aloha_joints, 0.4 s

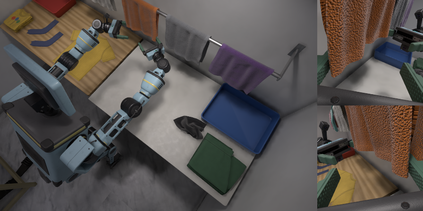R joints 117 6 -28 19 112 -64 105, 795 -83 355, 40 92 0, 92 -40 -1, 100. L joints 111 8 -28 30 110 -60 110, 794 76 344, 43 -90 0, -90 -43 1, 100. Torso joints 358. Base. Camera 255 -642 1267, 25 25 -94, 61 -79 -5
[1.944, 0.137, -0.486, 0.515, 1.915, -1.044, 1.919, 0.91, 2.038, 0.108, -0.480, 0.328, 1.961, -1.125, 1.828, 0.91, 0.358, 0.000, 0.000, 0.000]

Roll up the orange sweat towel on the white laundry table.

[1.978, 0.116, -0.471, 0.436, 1.941, -1.134, 1.868, 0.91, 2.100, 0.070, -0.430, 0.187, 1.945, -1.236, 1.754, 0.91, 0.357, 0.000, 0.000, 0.000]
